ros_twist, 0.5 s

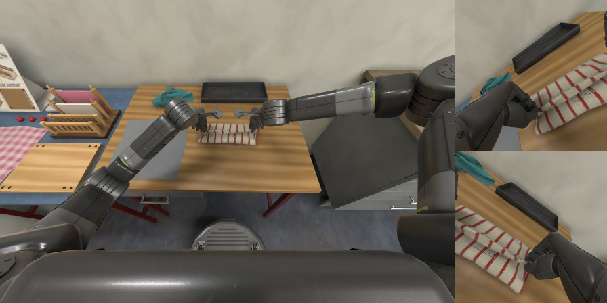R 526 -106 863, 3 8 -100, 100 0 3, 0, tips 14 38 125, 20 51 126, 4 50 125, -12 47 122, -28 49 110. L 525 103 862, 3 -8 -100, -100 0 -3, 0, tips 15 -41 124, 22 -48 125, 4 -49 126, -12 -47 122, -27 -49 109. Base. Head 0 54. Camera 89 0 1358, 54 0 -84, 0 -100 0

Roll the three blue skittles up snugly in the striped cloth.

right_twist: {linear: {x: -0.009, y: 0.001, z: -0.011}, angular: {x: 0.00, y: 0.00, z: 0.00}}
right_gripper: {position: 0.000}
right_thumb: {thumb_x: 0.000, thumb_y: 0.000, thumb_z: 0.000}
right_index: {index_x: 0.000, index_y: 0.000, index_z: 0.000}
right_middle: {middle_x: 0.000, middle_y: 0.000, middle_z: 0.000}
right_ring: {ring_x: 0.000, ring_y: 0.000, ring_z: 0.000}
right_little: {little_x: 0.000, little_y: 0.000, little_z: 0.000}
left_twist: {linear: {x: -0.009, y: 0.000, z: -0.008}, angular: {x: 0.00, y: 0.00, z: 0.00}}
left_gripper: {position: 0.000}
left_thumb: {thumb_x: 0.000, thumb_y: 0.000, thumb_z: 0.000}
left_index: {index_x: 0.000, index_y: 0.000, index_z: 0.000}
left_middle: {middle_x: 0.000, middle_y: 0.000, middle_z: 0.000}
left_ring: {ring_x: 0.000, ring_y: 0.000, ring_z: 0.000}
left_little: {little_x: 0.000, little_y: 0.000, little_z: 0.000}
cmd_vel: {linear: {x: 0.000, y: 0.000}, angular: {z: 0.000}}
head: {pan: 0.00, tilt: 0.00}
